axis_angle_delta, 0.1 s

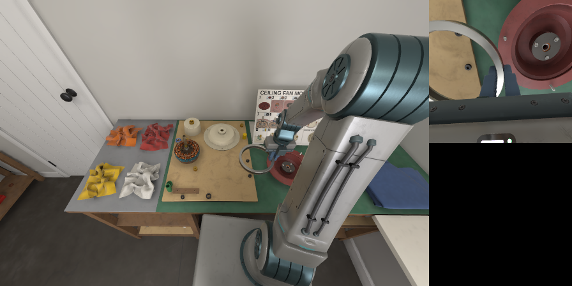R 432 -62 126, 0 -1 -100, 10 -100 1, 11. Base. Camera 0 158 717, 64 7 -77, 10 -99 0

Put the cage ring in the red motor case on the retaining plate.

position: 0.5 -3.5 0.3; rotation: 0.97 -0.10 -0.24 0.5; gripper: 0.0
base: 0.0 0.0 0.0
